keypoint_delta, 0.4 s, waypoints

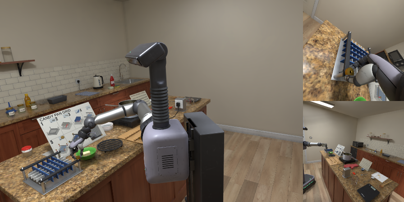R -456 563 1036, -1 100 0, -91 -1 -42, 10, tips 13 23 105, 13 53 105, 6 38 53, -8 36 47. Base. Camera 657, -2 26 97, 100 8 0

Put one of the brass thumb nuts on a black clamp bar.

R500504501491499496509499504t500513497i502487496m500500500r500500500 B500500500
